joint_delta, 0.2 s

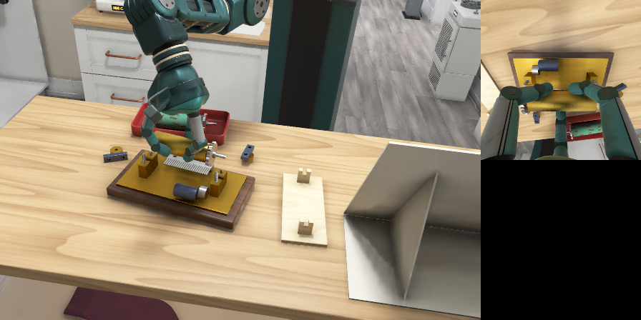R joints 11 41 66 39 -94 111, 610 -37 106, 0 0 -100, -42 -91 0, 38, tips 0 -24 150, 21 12 149, -30 17 152. Torso joints 732. Base. Camera 1190 301 576, -75 -29 -59, -40 92 6

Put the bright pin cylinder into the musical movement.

R503497467503529480485t500509497i488493495m523487490 B500500500
